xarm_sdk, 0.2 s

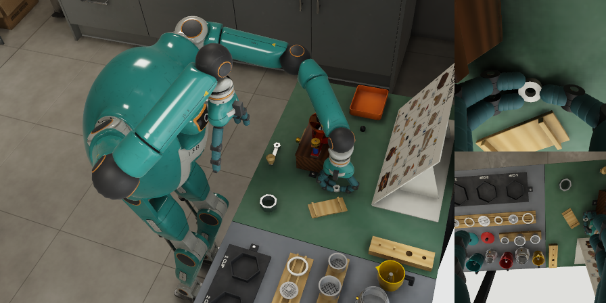R 375 -206 471, 1 0 -100, 0 100 0, 126, tips 0 -75 146, 12 74 147, -12 74 147. L 558 78 -1, -3 0 -100, 100 1 -3, 14, tips 0 18 129, 12 -13 130, -12 -13 130. Base. Camera 789 -893 1352, -35 56 -75, 91 40 -12
right.set_servo_cartesian([375.1, -205.6, 470.7, 179.7, 0.3, 179.9])
right.set_gripper_position(850)
right.move_thumb(0.0, -74.9, 145.6)
right.move_index(11.5, 73.6, 146.7)
right.move_middle(-11.5, 73.6, 146.7)
left.set_servo_cartesian([557.7, 78.2, -1.0, -178.4, 0.1, 90.4])
left.set_gripper_position(91)
left.move_thumb(0.0, 17.7, 128.7)
left.move_index(11.5, -12.7, 130.5)
left.move_middle(-11.5, -13.2, 130.3)
base.move(0.0, 0.0, 0.0)

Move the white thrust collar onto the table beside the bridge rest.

right.set_servo_cartesian([375.1, -205.6, 471.2, 179.8, 0.4, 179.9])
left.set_servo_cartesian([556.8, 78.0, 0.0, -178.3, 0.0, 90.4])
left.set_gripper_position(105)
left.move_thumb(0.0, 19.2, 128.7)
left.move_index(11.5, -14.2, 130.5)
left.move_middle(-11.5, -14.7, 130.3)
base.move(-0.2, 0.0, 0.0)
